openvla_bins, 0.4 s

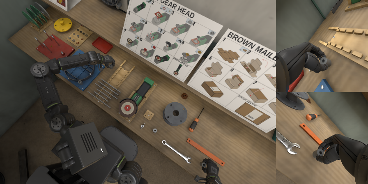R 389 429 866, -2 34 94, 50 -81 30, 17, tips 12 24 104, 20 54 105, 5 52 105, -8 36 47, -18 35 42. L -206 -199 1117, -1 34 94, -82 54 -20, 18, tips 12 -22 105, 21 -52 106, 5 -52 105, -8 -34 50, -18 -33 46. Base. Camera 1013, 2 -34 -94

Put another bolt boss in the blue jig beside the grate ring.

128 128 128 128 128 128 7 128 128 128 128 128 128 128 128 128 128 128 128 128 128 128 129 119 110 128 129 131 10 128 128 128 128 128 128 128 128 128 128 127 127 128 127 127 128 128 128
